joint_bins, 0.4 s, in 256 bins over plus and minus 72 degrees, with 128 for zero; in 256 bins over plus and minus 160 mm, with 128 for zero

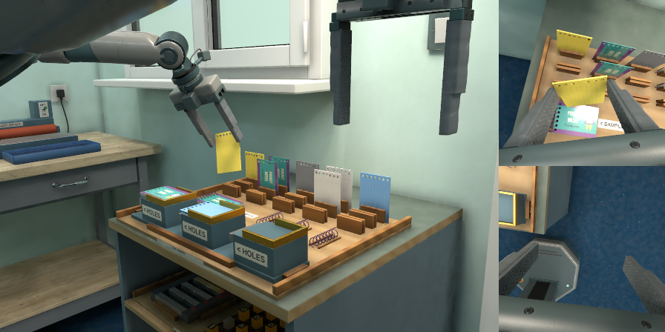R joints 121 46 -107 114 -69 86 -115, 528 -233 290, 0 0 -100, 0 -100 0, 128. L joints 95 54 -99 97 71 -60 68, 758 352 175, 52 -5 -85, 27 -94 22, 74. Torso joints 709. Base. Camera 42 -500 360, 67 71 -23, 72 -69 -3

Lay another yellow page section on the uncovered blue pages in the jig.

128 128 128 128 128 128 128 255 125 129 136 128 160 118 159 143 128 128 128 128
